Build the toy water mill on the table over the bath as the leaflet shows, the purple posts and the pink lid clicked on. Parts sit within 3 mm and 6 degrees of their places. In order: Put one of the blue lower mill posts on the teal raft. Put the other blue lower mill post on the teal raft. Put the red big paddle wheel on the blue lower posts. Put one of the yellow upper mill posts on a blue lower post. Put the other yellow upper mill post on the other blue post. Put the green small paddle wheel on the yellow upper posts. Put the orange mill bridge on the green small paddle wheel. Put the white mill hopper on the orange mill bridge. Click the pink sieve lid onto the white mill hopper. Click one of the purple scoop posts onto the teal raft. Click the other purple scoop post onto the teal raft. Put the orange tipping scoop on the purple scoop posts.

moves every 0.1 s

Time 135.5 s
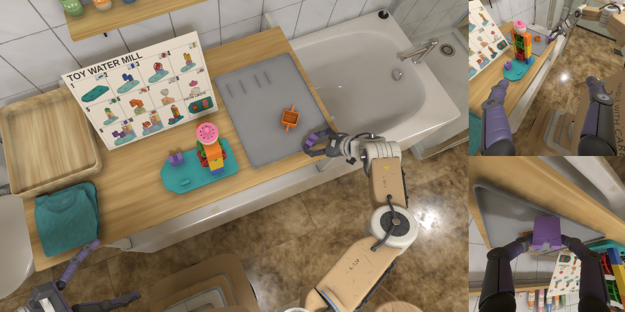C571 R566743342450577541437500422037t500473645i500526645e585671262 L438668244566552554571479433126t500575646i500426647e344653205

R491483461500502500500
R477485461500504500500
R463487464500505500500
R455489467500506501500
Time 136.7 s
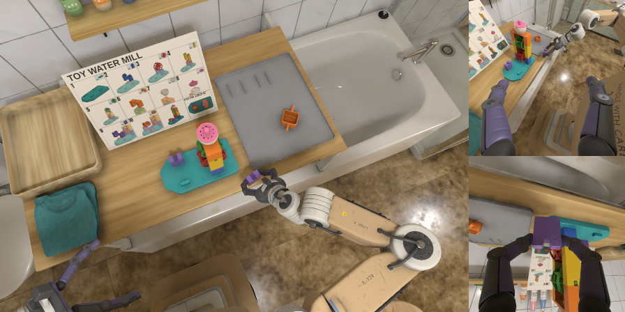C571 R512734309463576553418500443037t500473645i500526645e591668253 L438668244566552554571479433126t500575646i500426647e344654206

R446496480499507500500e447488561
R447496482500507499500
R445496482500507500500
R444496483500508501500e392467546
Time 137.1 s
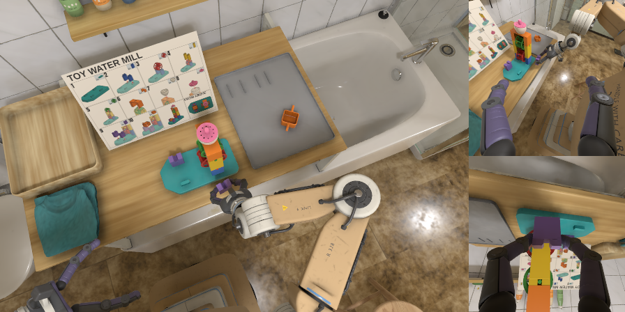C571 R490733302468577556413500451037t500473645i500526645e563661278 L438668244566552554571479433126t500575646i500426647e344654206

R445498486500508500500e386458525
R444498490500508500500e392458505
R450502498500507500500e416472491
R455504506500505500500e443489490
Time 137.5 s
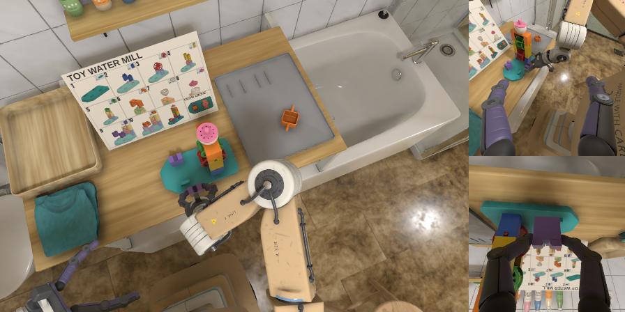C571 R468734300474576560408500460037t500473645i500526645e521646283 L437668244566552554571479433126t500575646i500426647e344653206

R467507515499503500500e476508498
R479509520e496518504
R490508518e504516505
R495506512e504512504
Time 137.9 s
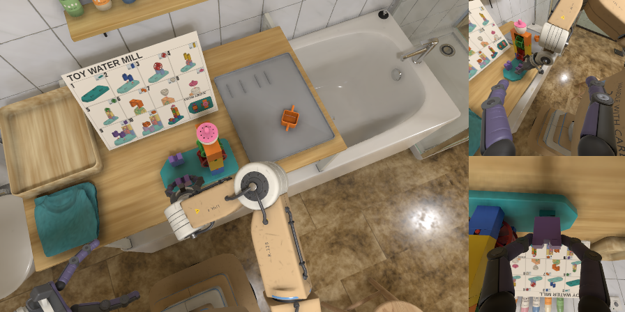C571 R459737308476577559407500462037t500473645i500526645e515649283 L437668244566552554571479433126t500575646i500426647e344653206

R498503505e503509503
hold
hold
hold
R501499499500500500500
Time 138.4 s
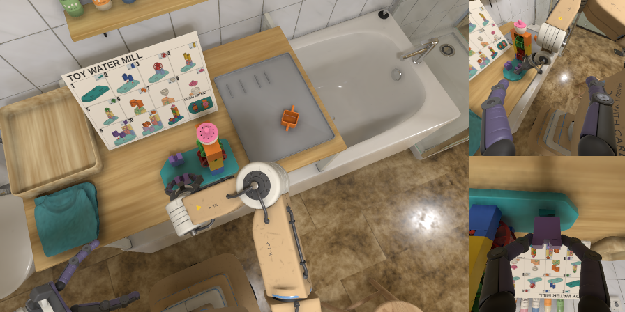C571 R459738309476577559407500462037t500473645i500526645e516651284 L437668244566552554571479433126t500575646i500426647e344653206

hold
R501500499
R501502499499501501500
R502503499
R501504499
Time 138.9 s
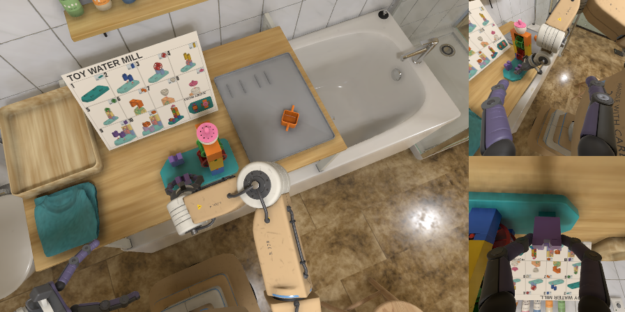C571 R459739309475577559407499463037t500473645i500526645e516652284 L437668244566552554571479433126t500575646i500426647e344653206

R501505499
R501504499
R501504499
R501504499
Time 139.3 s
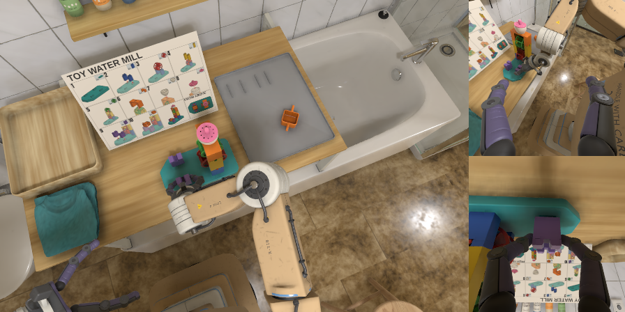C571 R459742309475577559407499463037t500473645i500526645e516654284 L437668244566552554571479433126t500575646i500426647e344653206

R501504499
R500504499
R500504499
R501505499
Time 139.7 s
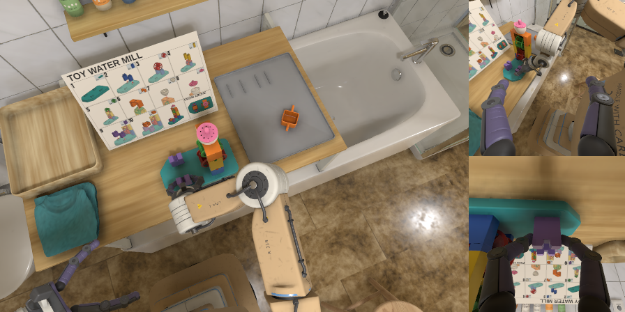C571 R459743309475577559407499463037t500473645i500526645e516655285 L438668243566552554571479433126t500575646i500426647e344653206

R500507500
R500509500
R501510500
R501507499
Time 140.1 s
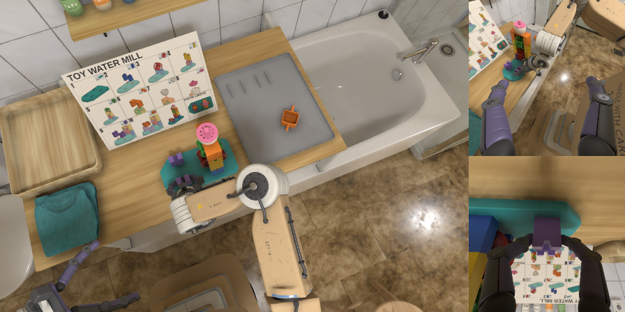C571 R459744310475576560407499463037t500473645i500526645e516656285 L438668243566552554571479433126t500575646i500426647e344654206

R501505499
R501503499
R501500498
R502498497
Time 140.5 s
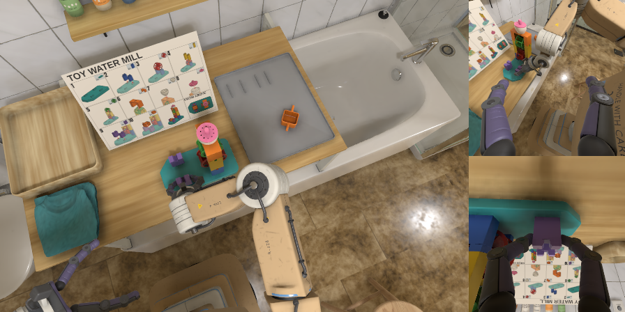C571 R459743309475577559407499463037t500473645i500526645e516656285 L437668244566552554571479433126t500575646i500426647e344654206

hold
R501498498
hold
hold
Rt500529488i500458479
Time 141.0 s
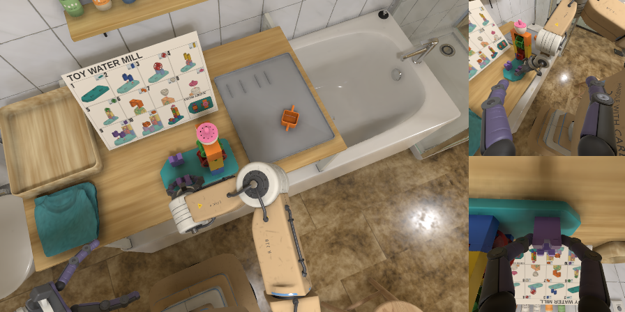C571 R459743309475577559407499463037t500473645i500527646e516656285 L437668244566552554571479433126t500575646i500426647e344653206

Rt500513496i500481494
Rt500499500i500500501
Rt500497500i500502500
Rt500496500i500504500
R501499499
hold
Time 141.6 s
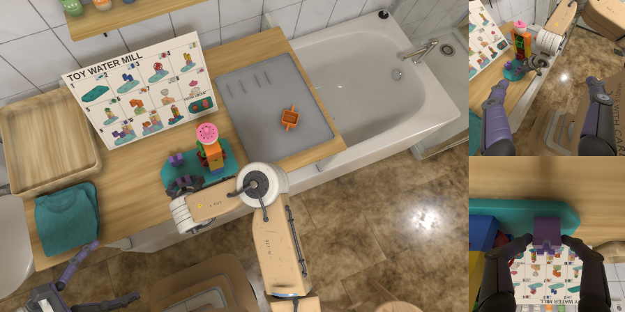C571 R459743309475577559407499463046t500468645i500531646e516656285 L437668244566552554571479433126t500575646i500426647e344653206

Ri500502500
Rt500499501
R502492495t500498501i500502501
R504485491
R507483484
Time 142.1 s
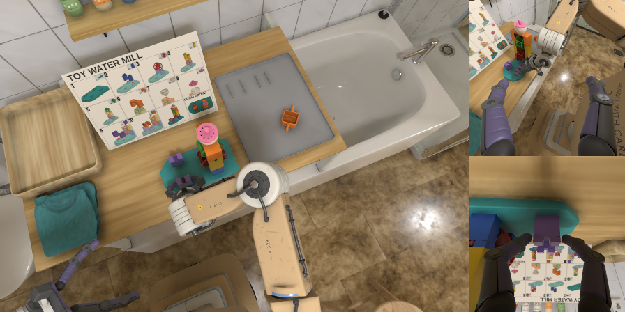C571 R460741308475577559407499463050t500466646i500533647e516654284 L437668244566552554571479433126t500575646i500426647e344653206

R510485478t500496500i500503500e493484495
R516487474500501500500t500491500i500508500e489483493
R524489472500502499500t500492500i500508500e486478490
R534492481500505499500e489473488
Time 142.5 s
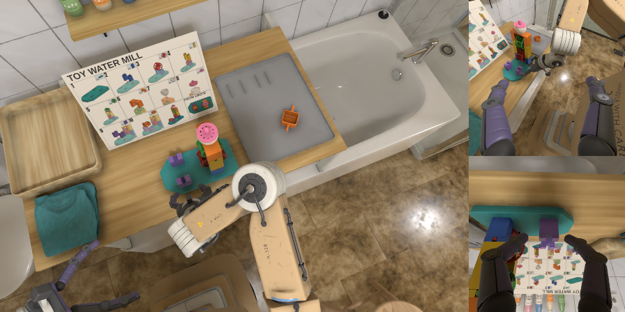C571 R466735298476577559407498464064t500459646i500539647e512646282 L437668244566552554571479433126t500575646i500426647e344653206

R544494494501508499500e502477493
R550495508500510500500e524488500
R551497517500511500500
R552498523500511499500
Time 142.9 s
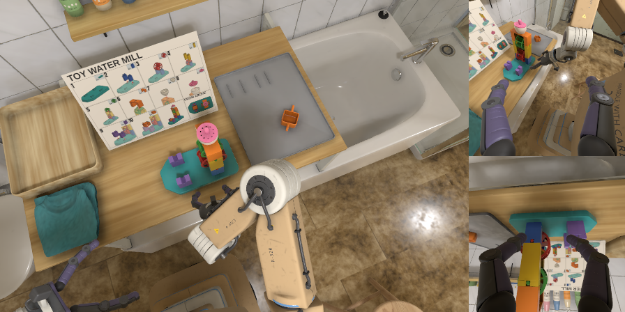C571 R485734299483576562403499476067t500458646i500541647e521639281 L437668244567552554571479433126t500575646i500426647e344653206

R551499525500511499500
R549499526500511500500
R549499527500511500500e567516494
R547499529500511499500e564523490
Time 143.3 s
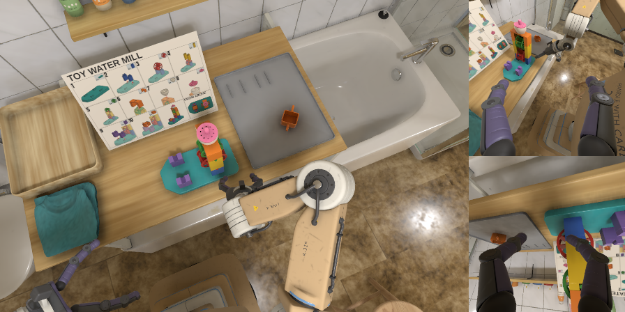C571 R506734311493577564400499491067t500458646i500541647e548643281 L438668244566552554571479433126t500575646i500426647e344653206

R546499530501511499500e559526486
R546499531501511500500e551527483
R547499532501511500500e543523481
R544500532501511500500e531522484
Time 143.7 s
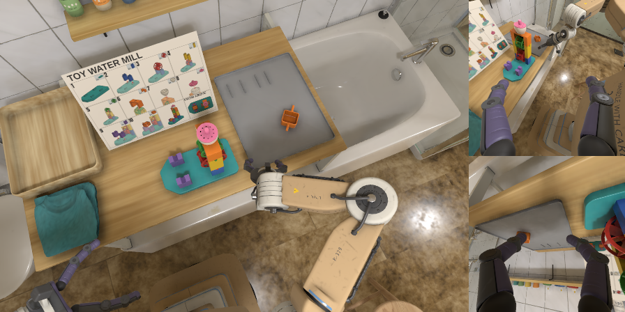C571 R526734324504577564400499507067t500458646i500541647e570654273 L438668244566552554571479433126t500575646i500426647e344653206

R542500533501510499500
R540500535501510499500
R538501539501510500500
R530503542501508500500
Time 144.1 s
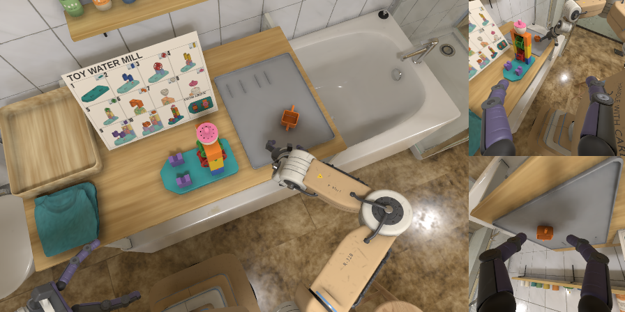C571 R544735340514577562402500522067t500458646i500541647e577659269 L438668244566552554571479433126t500575646i500426647e344653206

R521504544501507500500
R508504540
R498505536501502500500
R492504526
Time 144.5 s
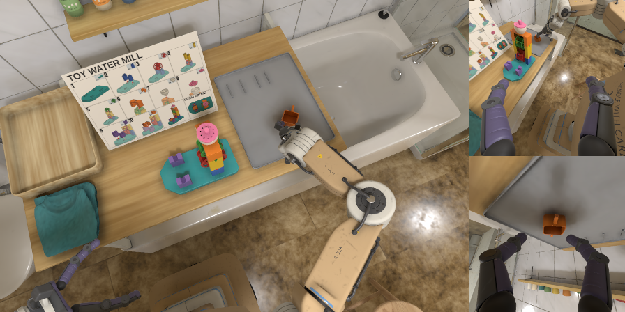C571 R551738357518577561404500529067t500458646i500541647e570661275 L438668244566552554571479433126t500575646i500426647e344653206

R492502517
R494500509
hold
hold
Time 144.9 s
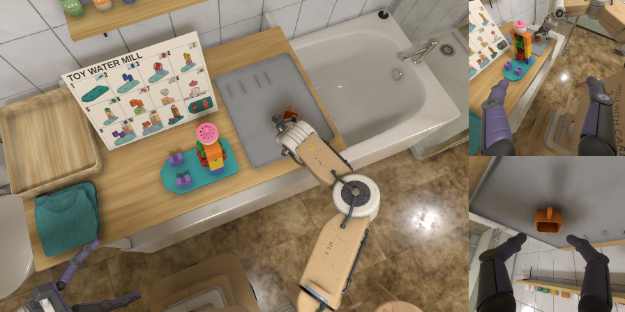C571 R549739362518577562404500529067t500458646i500541647e565662277 L438668244566552554571479433126t500575646i500426647e344653206

hold
R499508504e489502507
R499517509e484508509
R500521512500500499500
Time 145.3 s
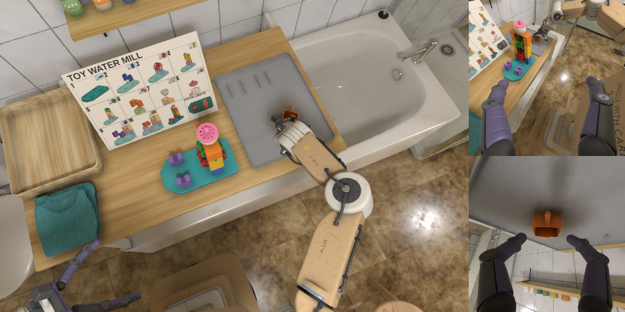C571 R549745365518577562404500529067t500458646i500541647e562663279 L438668244566552554571479433126t500575646i500426647e344653206

R502521511t500501500i500499500
R502516508t500507500i500490499
R502510505t500501500i500499500
Rt500510499i500486498
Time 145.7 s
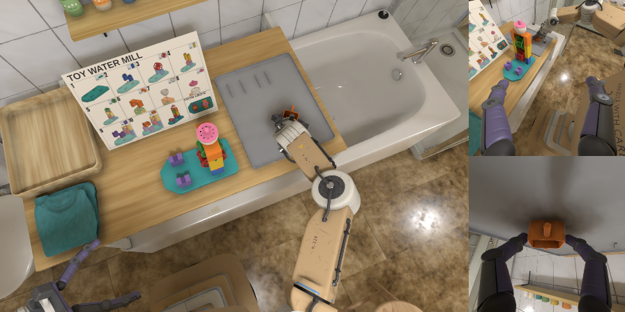C571 R550751369519577561404501529059t500461646i500537647e557669281 L438668244566552554571479433126t500575646i500426647e344653206

Rt500498500i500503500
R499498498
Rt500506499i500492499
Rt500523495i500469491
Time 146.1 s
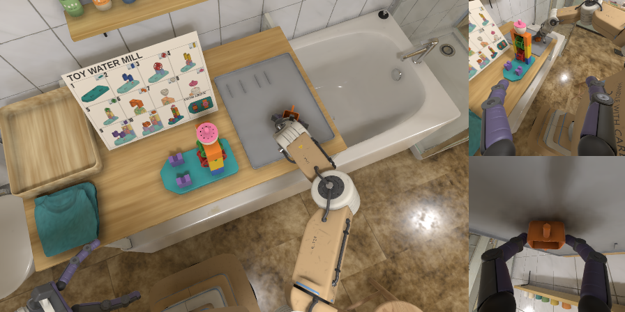C571 R550752369519576562404500529052t500464646i500533646e557669281 L438668244566552554571479433126t500575646i500426647e344653206

Rt500534489i500453480
Rt500536487i500451476
R500496498t500536486i500450476
R501492495
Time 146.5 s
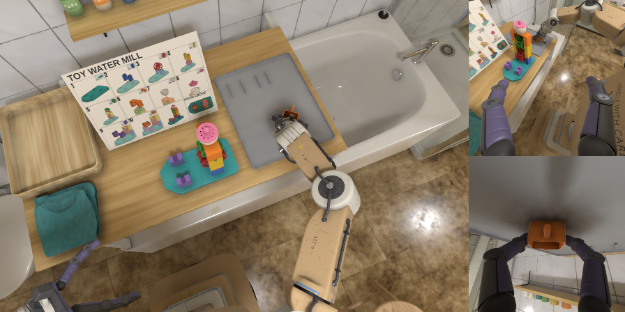C571 R550751369519576562404501529049t500467645i500532646e557669281 L438668244566552554571479433126t500575646i500426647e344653206

R503487489
R508486478i500450475
R511486466
R511485457500499500500
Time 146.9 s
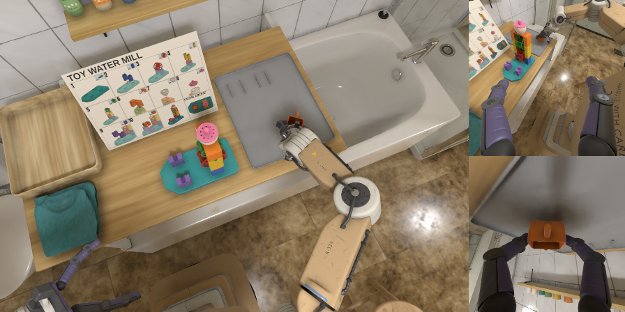C571 R553746358519576562404500529049t500467645i500532646e567665277 L438668244566552554571479433126t500575646i500426647e344653206

R508481452500498500500
R500476451500497500500
R490473454500495500500
R480471459499494500500
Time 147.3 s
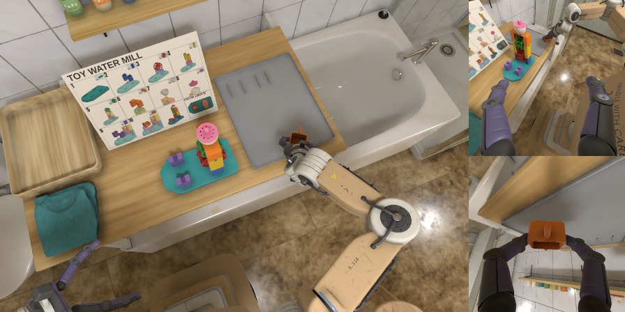C571 R552736339515576564403500523049t500467645i500532646e582662265 L438668244566552554571479433126t500575646i500426647e344653205

R474469461499493500500
R470468466499493500500
R467468469499493500500e489480508
R464468470499492499500e482471512
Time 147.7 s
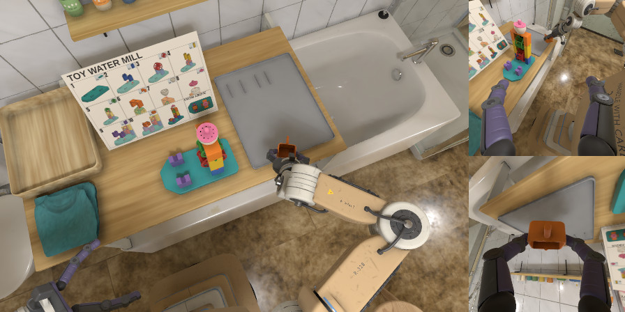C571 R539724326507576565401499512049t500467645i500532646e582658264 L438668244566552554571479433126t500575646i500426647e344654206

R463468471500492499500e477463512
R462468473499492499500e472456510
R462468474499492499500e468449505
R461470474499492500500e466450500
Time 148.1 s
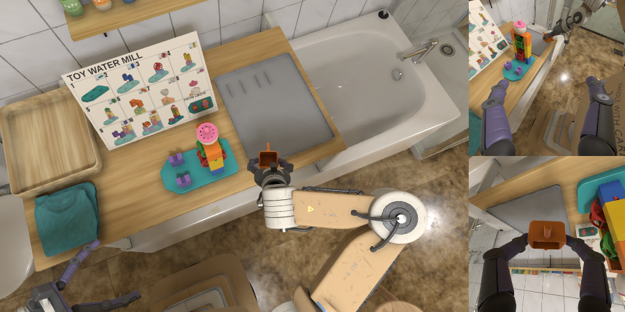C571 R523711315500576565400500500049t500467645i500532646e572641267 L438668244566552554571479433126t500575646i500426647e344653206

R460470474499492500500e464451495
R459471476499492500500e464456492
R458472477499491500500e466463490
R456473478499491500500
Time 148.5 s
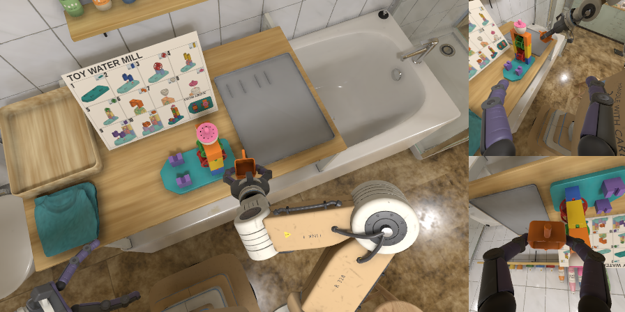C571 R505700306492576564401500488049t500467645i500532646e558622264 L438668244566552554571479433126t500575646i500426647e344653206

R455475478499491500500
R454477480499491500500
R452481482500490500500
R450487486500490500500e465489496
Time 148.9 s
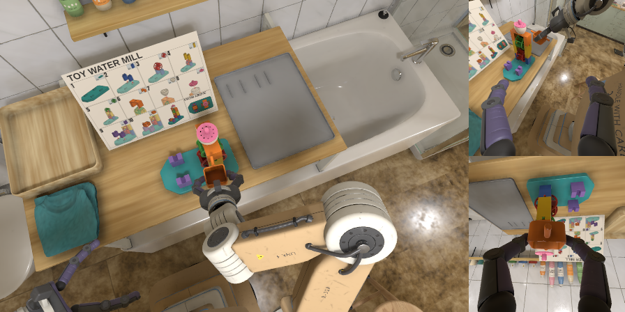C571 R485691298484576563403500475049t500467645i500532646e544612261 L438668244566552554571479433126t500575646i500426647e344653206

R450496491500490500500e464495501
R455508499500492501500e464505510
R460521507500493501500e465514518
R469533515500495501500e469526525
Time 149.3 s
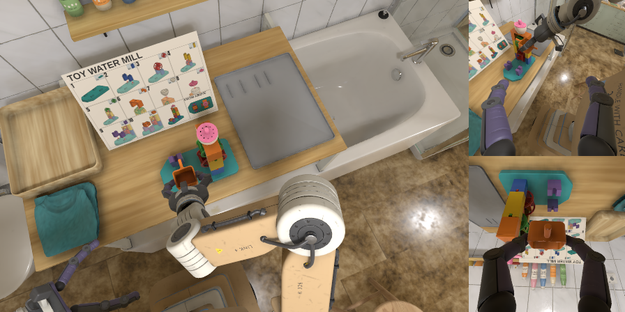C571 R466697299478577560406500465049t500467645i500532646e528613264 L437668244566552554571479433126t500575646i500426647e344653206

R476539519500497501500e475534529
R483543522500498501500e479537527
R486546523
R489545523501499500500
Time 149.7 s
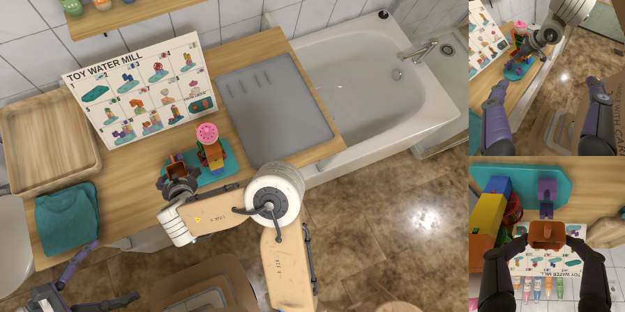C571 R458715309476577559407500463049t500467645i500532646e518627274 L437668244566552554571479433126t500575646i500426647e344653206

R492541522
R495534518
R497526514
R498521510
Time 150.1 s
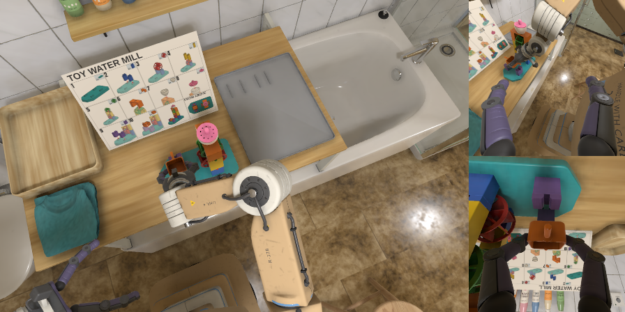C571 R455729316476577559407500462049t500467645i500532646e514639280 L437668244566552554571479433126t500575646i500426647e344653206

R498517507
R500509504
R501503501
hold
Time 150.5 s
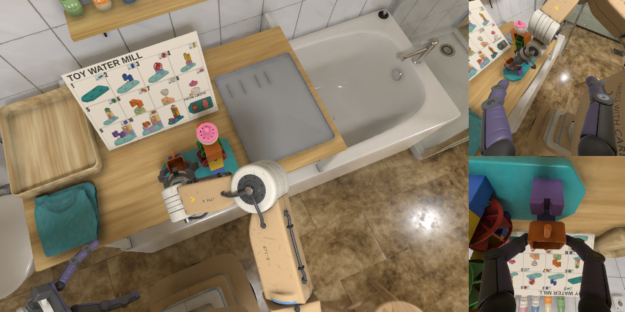C571 R455733318476577560407500462049t500467645i500532646e514644281 L437668244566552554571479433126t500575646i500426647e344653206

hold
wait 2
R502499499
R502499500
hold
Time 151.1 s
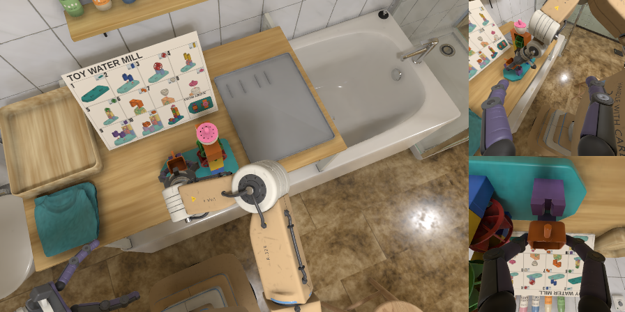C571 R455733318476577560407500462049t500467645i500532646e514644281 L437668244566552554571479433126t500575646i500426647e344653206

hold
hold
R502499499501500501500
R503501498503499502500
R502503498504499502500
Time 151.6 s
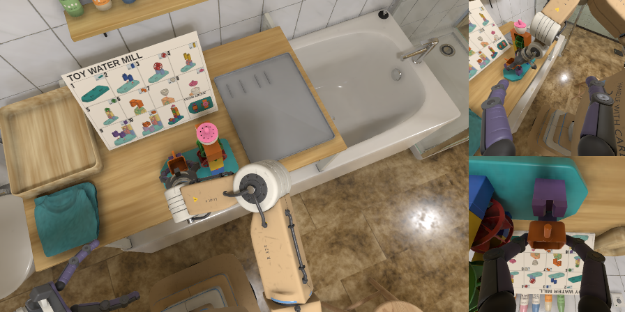C571 R456734318474575561408500462049t500467645i500532646e515644282 L437668244566552554571479433126t500575646i500426647e344653206

R501504498
R500505498e500510503
R501505499e501510503
R501504499e501510503
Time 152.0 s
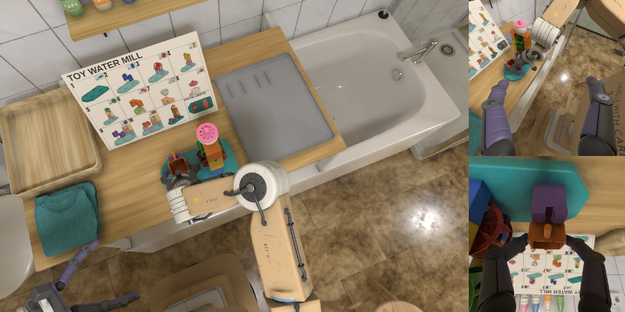C571 R456736318474574562408500462049t500467645i500532646e515647283 L437668244566552554571479433126t500575646i500426647e344653206

R501504499e501510503
R501504499
R501505499
R501505499
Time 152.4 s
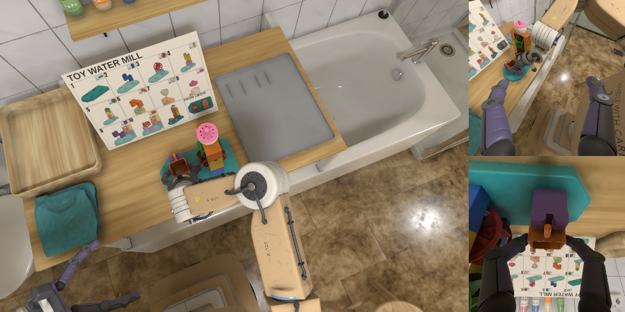C571 R456739318474574562408500461049t500467645i500532646e515650283 L437668244566552554571479433126t500575646i500426647e344653206

R500504499
R500504499
R501505499
R501505498
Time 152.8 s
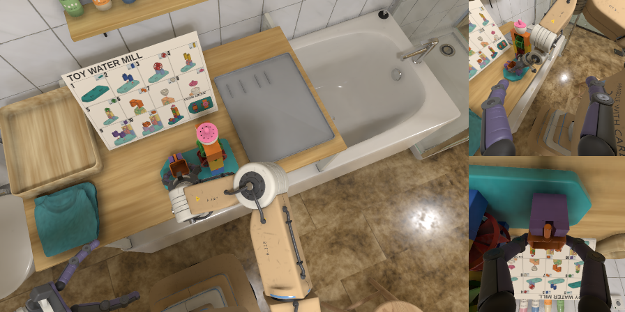C571 R456741318474574562408500462049t500467645i500532646e515652284 L437668244566552554571479433126t500575646i500426647e344653206

R501504499
R501503499
hold
hold
